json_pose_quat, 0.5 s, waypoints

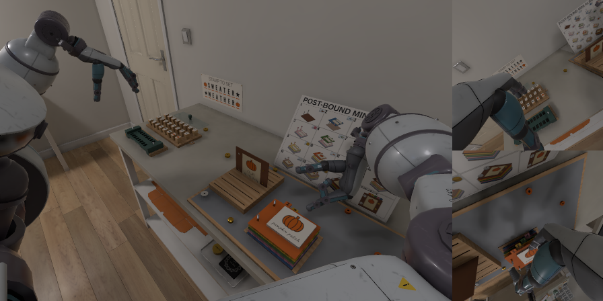R 746 -163 915, -72 63 -29, -19 -58 -80, 58, tips 21 7 156, 21 115 157, 9 54 93. L 490 527 1083, 0 0 -100, -100 0 0, 119, tips 21 14 152, 30 -130 154, 6 -130 154. Base. Camera 279 -374 1353, 53 65 -55, 76 -65 -3
{"right": {"position": [0.746, -0.163, 0.915], "rotation": [0.449, -0.796, -0.104, 0.393], "gripper": 0.058, "thumb": [0.021, 0.007, 0.156], "index": [0.021, 0.115, 0.157], "middle": [0.009, 0.054, 0.093]}, "left": {"position": [0.490, 0.527, 1.083], "rotation": [0.000, -0.707, 0.707, 0.000], "gripper": 0.119, "thumb": [0.021, 0.014, 0.152], "index": [0.030, -0.130, 0.154], "middle": [0.006, -0.130, 0.154]}, "base": [0.000, 0.000, 0.000]}

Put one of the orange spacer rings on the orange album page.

{"right": {"gripper": 0.085, "thumb": [0.022, -0.014, 0.152], "index": [0.022, 0.130, 0.153]}}
